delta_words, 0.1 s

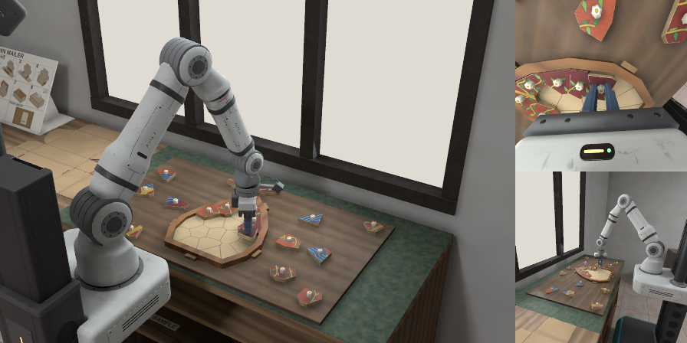R -27 1043 1521, 0 100 0, -3 0 -100, 13. Base. Camera 1849, 0 49 87, 100 0 0

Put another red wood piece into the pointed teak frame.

R right 1 down 5 close 7 B500500500
